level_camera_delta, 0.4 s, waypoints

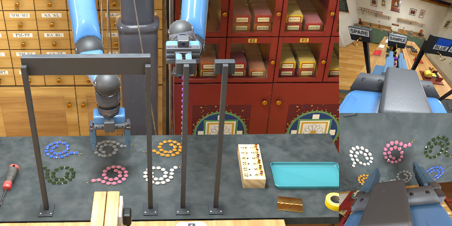R -178 1091 1416, 0 100 0, -100 0 -8, 94. L 44 761 1315, 2 0 -100, -100 0 -2, 13. Base. Camera 1213, 0 57 82, 100 -1 0

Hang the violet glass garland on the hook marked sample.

R500500500 L500501497500500500497 B500500500
